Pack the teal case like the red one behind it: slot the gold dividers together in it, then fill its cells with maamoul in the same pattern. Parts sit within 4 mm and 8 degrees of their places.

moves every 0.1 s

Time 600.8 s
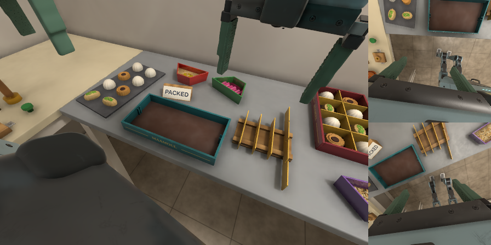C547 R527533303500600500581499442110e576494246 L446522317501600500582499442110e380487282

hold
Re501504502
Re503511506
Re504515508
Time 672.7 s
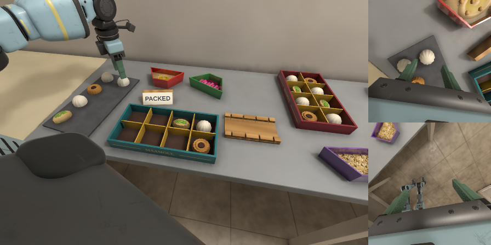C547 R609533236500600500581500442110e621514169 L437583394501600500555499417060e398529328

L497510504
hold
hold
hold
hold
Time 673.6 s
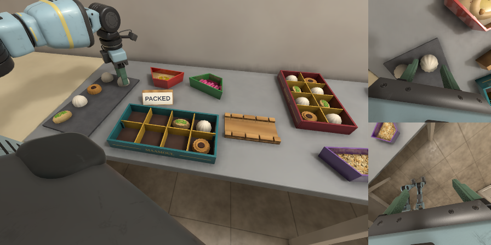C547 R609533236500600500581500442110e621514169 L438591396499600501556501417056e399531329

L500510500
L500504500500500499497
hold
L499500500500500500497
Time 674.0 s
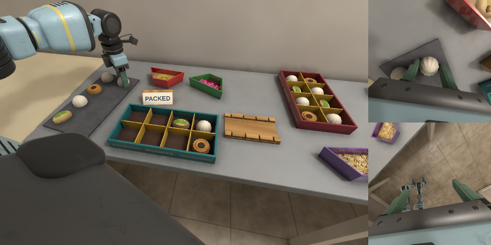C547 R609533236500600500581500442110e621514169 L438594396500600500556500417050e399532329

hold
L500500500500500500497
hold
hold
hold
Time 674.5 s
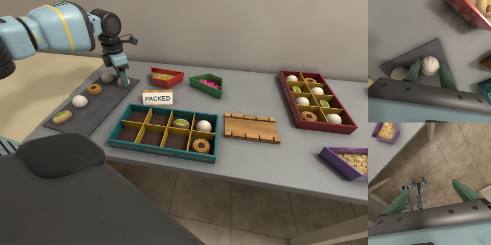C547 R609533236500600500581500442110e621514169 L438594396500600500556500417045e399532329

L500495500
L500489500
L500481500
L501474499
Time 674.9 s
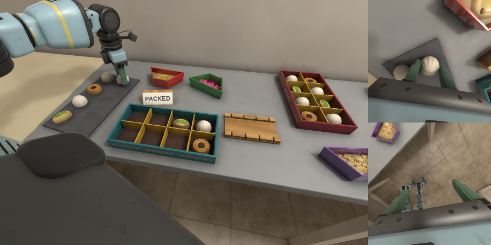C547 R609533236500600500581500442110e621514169 L438589396500600500556500417045e399530329

L506469494
L512468486
L520479473
L527491463
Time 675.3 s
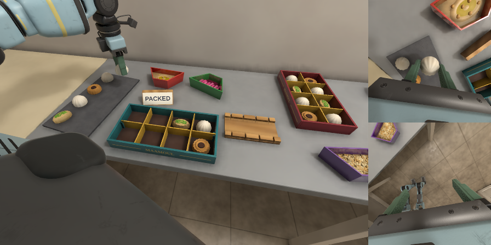C547 R609533236500600500581500442110e621514169 L441578391500600501556501417045e397527327

L530499459e491503495
L531500459e494505497
L531501459e497500498
L530501459e499498499
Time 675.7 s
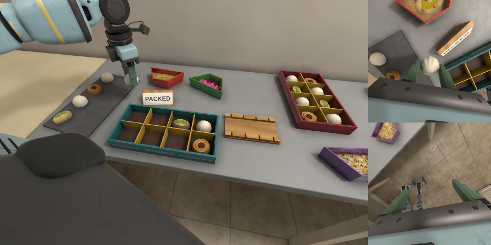C547 R609533236500600500581500442110e621514169 L455577372499600501556501417045e394528325

L531500458499500499500
L531500458
L531500459
L530500460
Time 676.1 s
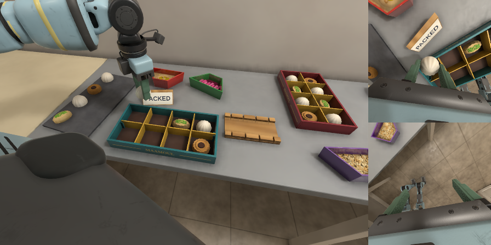C547 R609533236500600500581500442110e621514169 L469577354499600501556501417045e397525327

L530500459499499499500e517494508
L530500459e519495509
L531501458
L530501459
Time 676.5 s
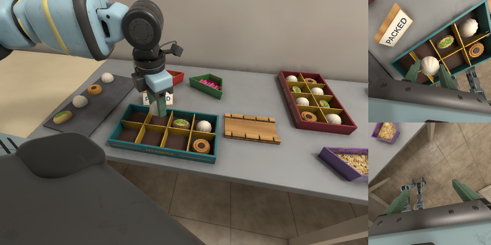C547 R609533236500600500581500442110e621514169 L482578337500600501557501418045e405522331

L529504461
L526509465
L517514476
L508516488e511506505
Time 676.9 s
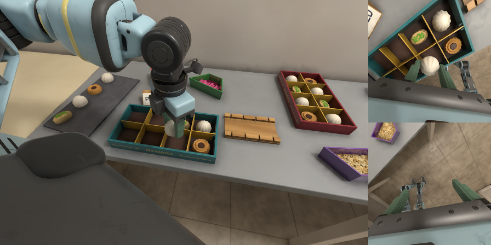C547 R609533236500600500581500442110e621514169 L493581322499600501557501418045e417518334

L503510496
L501503499
hold
hold
hold
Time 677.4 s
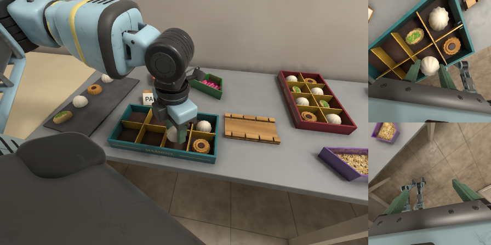C547 R609533236500600500581500442110e621514169 L493584321500600501557501418045e418520335

L500502501499500499500
L500505502
L500510502
L500513500
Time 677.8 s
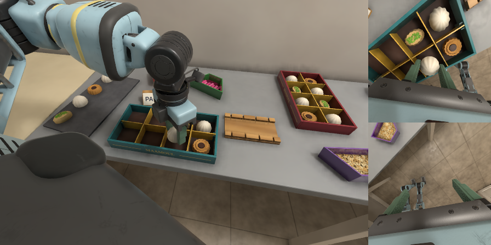C547 R609533236500600500581500442110e621514169 L494586322501600500557499418045e418521335

L500514499
L500514500
L500513500
L500512500
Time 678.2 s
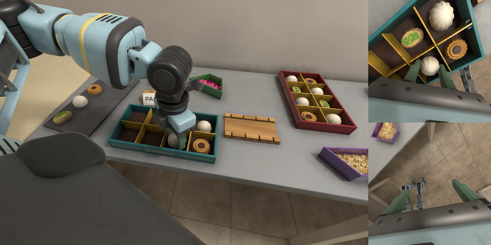C547 R609533236500600500581500442110e621514169 L494592322500600500557500418045e419523336

L500509499
L500507500500500500506
hold
L500501500
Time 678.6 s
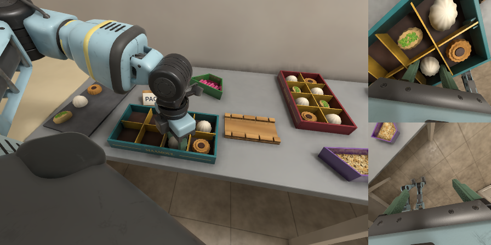C547 R609533236500600500581500442110e621514169 L494595322500600500557500418051e419524336

hold
hold
hold
L500494500
L500488500
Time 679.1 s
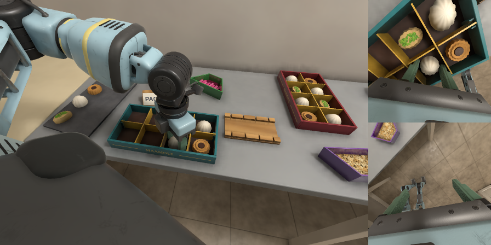C547 R609533236500600500581500442110e621514169 L494594322500600500557499418051e419524336

L500480500e496495498
L498473501
L491469505500499500500
L481470511500499500509
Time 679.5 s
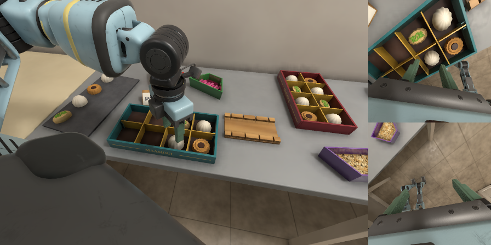C547 R609533236500600500581500442110e621514169 L491582323501600500558499418053e416520334

L468482517500499501500
L458493522500498501500e455513484
L454499523500497500500e454520481
L453500524e456521478
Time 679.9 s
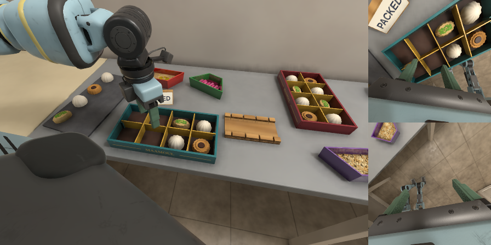C547 R609533236500600500581500442110e621514169 L473578332501600499560499420060e398524327

L454500524501498501500e460520477
L454500523501498501500
L453500524501497501500
L454501524
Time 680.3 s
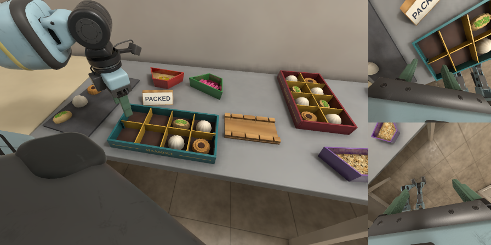C547 R609533236500600500581500442110e621514169 L455579341501600500562500422060e382533316

L454500524500498501500
L454500524500497501500
L454500524
L453500524501498501500
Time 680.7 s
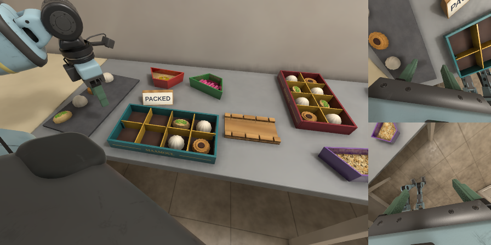C547 R609533236500600500581500442110e621514169 L432579352501600500565499424060e374541307

L453499524501498501500
L454500524501497501500
L456504524e494504491
L459509521500498501500
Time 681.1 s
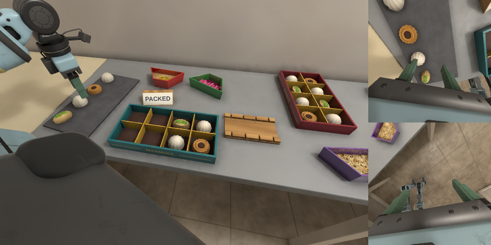C547 R609533236500600500581500442110e621514169 L415579361501600500567500426060e370545301

L471514515
L485516508
L495511503
hold
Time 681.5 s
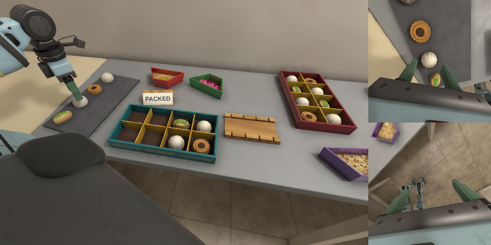C547 R609533236500600500581500442110e621514169 L406585365500600500568500427060e369546300

hold
hold
hold
L499506500500500500497
L498512500500500500496
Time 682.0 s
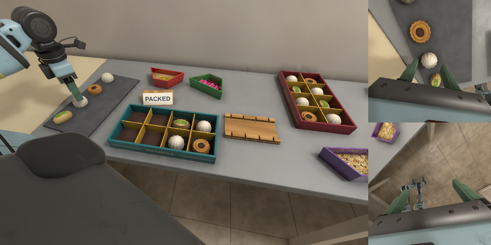C547 R609533236500600500581500442110e621514169 L406587365500600500568500427056e369547300

L499515500
L500515500500500500497
L500514500
L500511500500500500497
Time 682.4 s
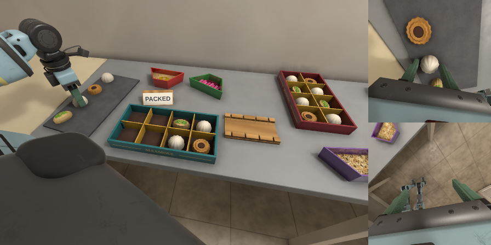C547 R609533236500600500581500442110e621514169 L406593365500600500568500427050e368547299

L500507500
hold
hold
L500499500501500500497
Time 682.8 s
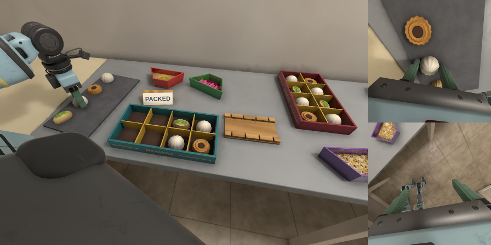C547 R609533236500600500581500442110e621514169 L406594365500600500568500427050e368548298

L500499500501500500496
L500500500500500500500
L500500500500500500497
hold
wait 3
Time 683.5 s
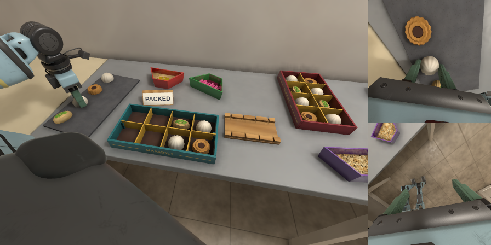C547 R609533236500600500581500442110e621514169 L406594365500600501568501427045e368548298

L500495500
L500489500
L500481500
L502475500
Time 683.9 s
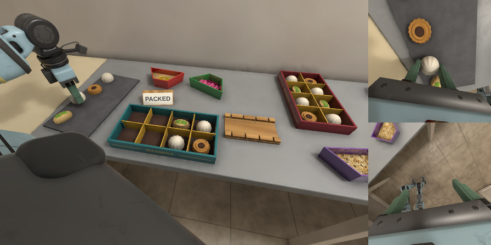C547 R609533236500600500581500442110e621514169 L406588365500600501568501427045e368548299

L510470498
L521469494499501500500
L536479490499502500500
L547492486500502500500
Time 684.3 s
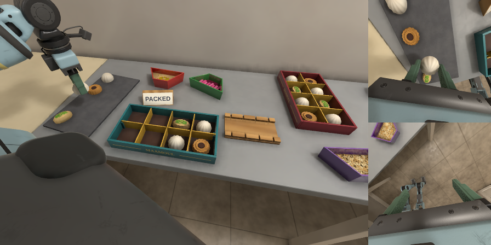C547 R609533236500600500581500442110e621514169 L418578362500600500567500426045e371544303

L551499484500503500500
L551500484500503499500
L552501483499503499500
L551501484499503499500
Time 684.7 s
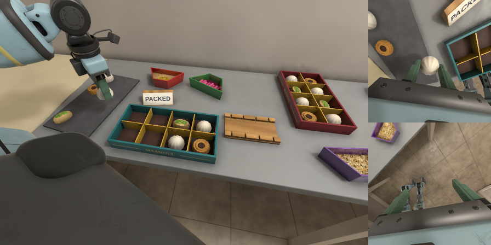C547 R609533236500600500581500442110e621514169 L440578355499600500563500423045e376538311

L551501484499503499500e522483524
L552500484500503499500e528484525
L552500484500503499500
L551500484500503499500
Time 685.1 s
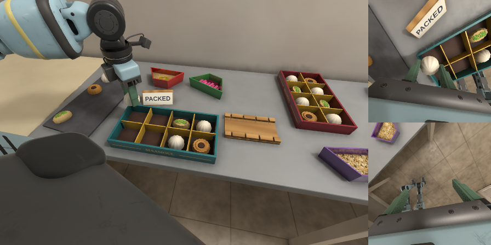C547 R609533236500600500581500442110e621514169 L462577348500600500560500420045e388530321

L548504484
L544509486499502500500
L531514491499502499500
L517516495
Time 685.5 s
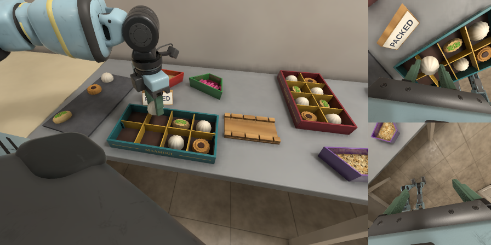C547 R609533236500600500581500442110e621514169 L478581343499600499558500419045e402524329

L505511498
hold
hold
hold
hold
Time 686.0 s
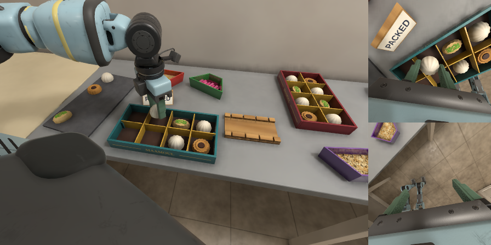C547 R609533236500600500581500442110e621514169 L479584343500600499558499418045e403524330

L500502499501501500500
L500505499
L500511499e502508502
L500516500e501509502
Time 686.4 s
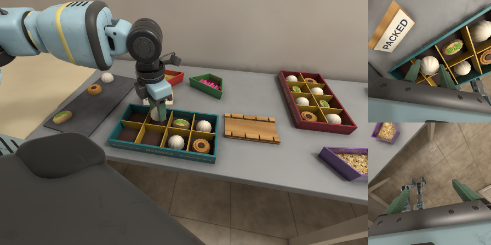C547 R609533236500600500581500442110e621514169 L479587343500600500557500418045e403526330

L499519500
L499517500
L500513499
L500509499500500500506
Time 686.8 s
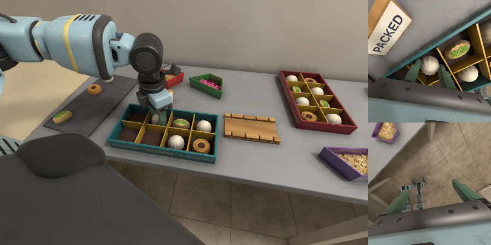C547 R609533236500600500581500442110e621514169 L479594343500600500557500418045e403528331

L500505500
L500502500
hold
hold
hold
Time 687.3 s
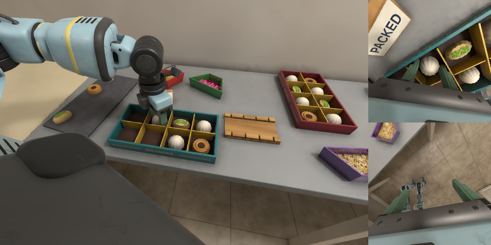C547 R609533236500600500581500442110e621514169 L479595343500600500557500418051e404528331

L500494500
L500488500
L500479500
L498473501
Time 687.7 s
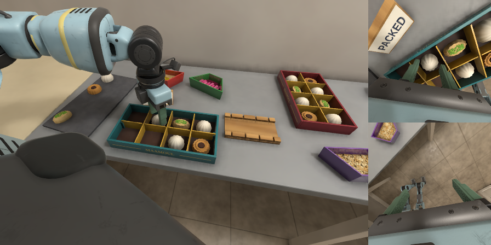C547 R609533236500600500581500442110e621514169 L479588343500600500557500418051e403526330

L488470501500499500500
L475471502500498501497
L461482502500496501500
L450494503500494500500
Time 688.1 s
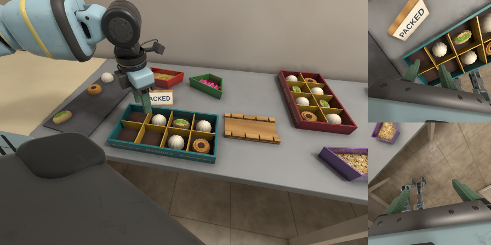C547 R609533236500600500581500442110e621514169 L466578343500600500561500421048e394526325

L445500503500494500500
L446500503500495501500
L447500503500495501500
L446500503500494501500
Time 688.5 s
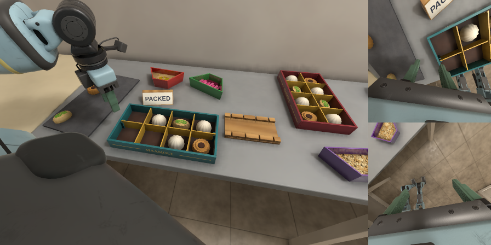C547 R609533236500600500581500442110e621514169 L445578344500600500566500425048e377537311

L445500504500494501500e473526466
L445499504500494501500
L444499503500494501500
L446500503500494501500
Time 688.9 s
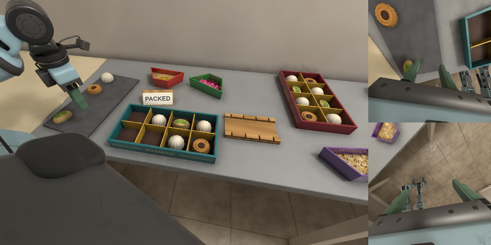C547 R609533236500600500581500442110e621514169 L422578345500600500573500431048e367549296

L447504504500495501500e486510469
L451509504500495501500e487499471
L465514502e491499478
L481516501e495502486
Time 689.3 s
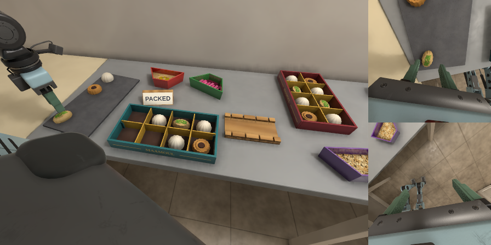C547 R609533236500600500581500442110e621514169 L401583346500600500577500436048e362551284

L494510501501499500500e498502493
L499504500e499500497
hold
hold
hold
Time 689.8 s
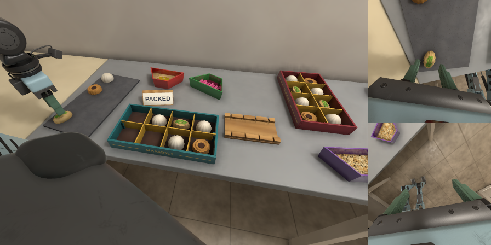C547 R609533236500600500581500442110e621514169 L400585346500600500578500437048e362552283

L500506500500500501497
L499512500500499501496
L499514499
L500515499500499499497
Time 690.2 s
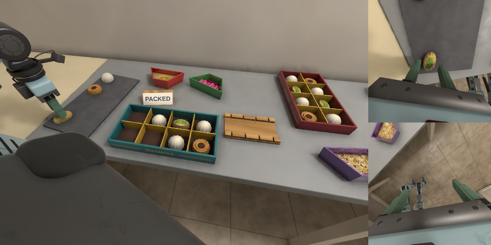C547 R609533236500600500581500442110e621514169 L400589346499600500578501438044e361552282

L500514500
L499512500500500500497
L500506500
L500502500
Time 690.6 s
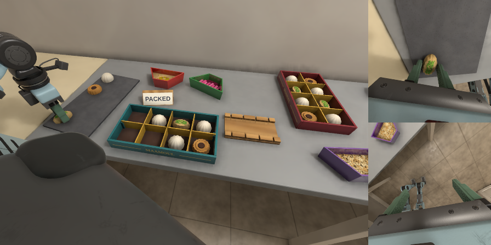C547 R609533236500600500581500442110e621514169 L400594346499600500579501438038e361553281

hold
L500500500500500500497
L500500500500500500496
hold
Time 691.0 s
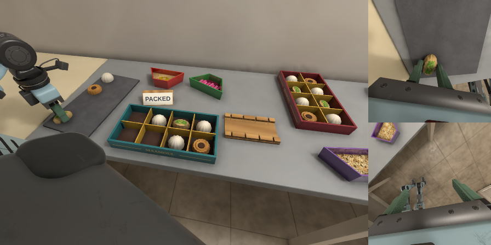C547 R609533236500600500581500442110e621514169 L400594346499600500578501438033e361553281

L500500500500500500497
hold
L500500500500500500496
L500500500500500500509
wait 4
L500495500
L500489500
L501481500
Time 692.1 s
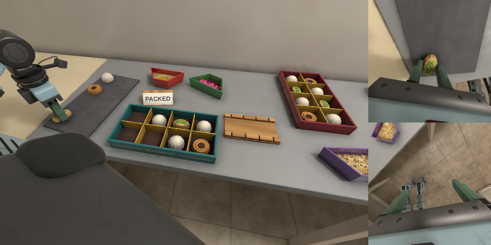C547 R609533236500600500581500442110e621514169 L400592346500600500578501438033e361553281

L502475500
L510469497499504500500e502488511
L522468494499509500500e503483515
L538479490500515500500e506487519
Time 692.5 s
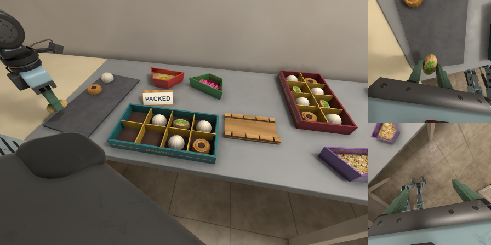C547 R609533236500600500581500442110e621514169 L404579345500600500574500433033e362548285

L549493486500520500500e507491520
L553500485500522500500
L553500485499522499500
L553500484499522499500
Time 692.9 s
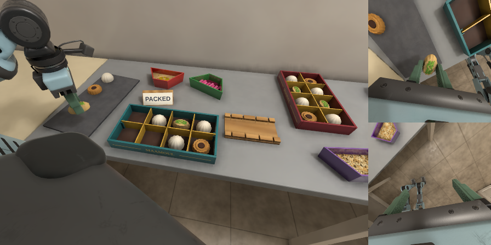C547 R609533236500600500581500442110e621514169 L426578339499600500550501414033e366545296

L553501484499521499500
L553501484499521499500
L553500485500522499500
L553500485500522499500
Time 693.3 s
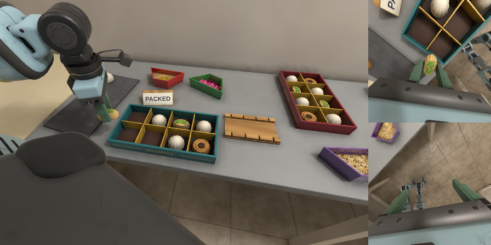C547 R609533236500600500581500442110e621514169 L449578332499600500520500402033e377537311

L552500485500521499500
L551503485499521499500e542484534
L547508486500519499500
L533514490500513499500
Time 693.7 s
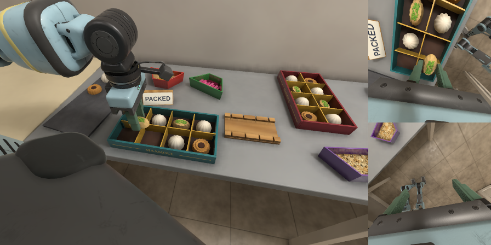C547 R609533236500600500581500442110e621514169 L471579326500600500489500401033e394530326

L518515495500507499500
L506511499
L501504500500501500500
hold
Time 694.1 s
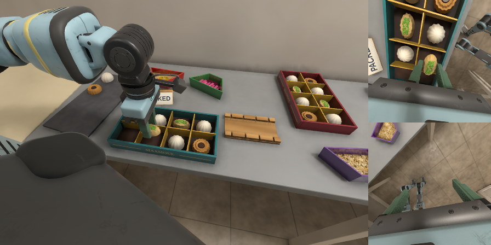C547 R609533236500600500581500442110e621514169 L476584325500600500482500402033e399530328

hold
hold
hold
L500502501
L499506501
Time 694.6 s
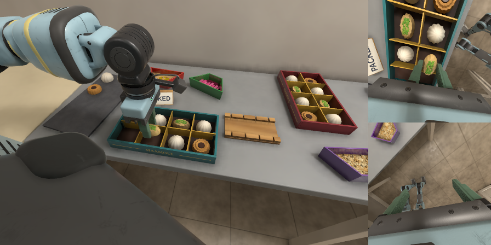C547 R609533236500600500581500442110e621514169 L476584325500600500482500402033e399530329

L499511501
L500516500
L500518500
L500517499
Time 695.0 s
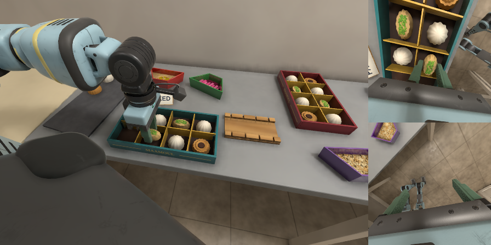C547 R609533236500600500581500442110e621514169 L476590325500600500482500402033e399531329

L500514500
L500510500500500500510
L500505500500500500508
hold
